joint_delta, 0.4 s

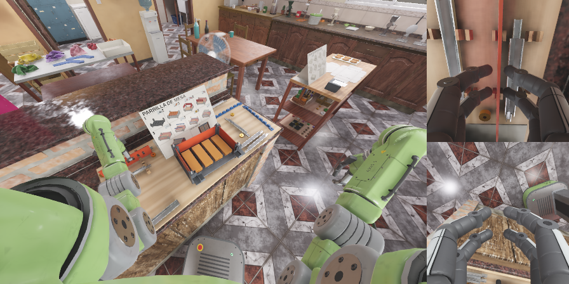R joints 36 -6 91 31 113 156 -84, 440 -459 1113, 0 0 -100, -94 33 0, 16, tips 18 -16 147, 18 16 147, -18 16 147, -18 -16 147. L joints 45 14 49 43 50 -134 -125, 440 559 997, -1 0 -100, 64 76 0, 15, tips 18 16 146, 18 -16 147, -18 -16 146, -18 16 146. Torso joints 823. Base. Camera 108 14 1664, 62 11 -78, 17 -99 0

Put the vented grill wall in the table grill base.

R500500500500500500500499i500500500m500500500r500500500 L500500500500500500500485t500492500i500508500m500506500r500494500
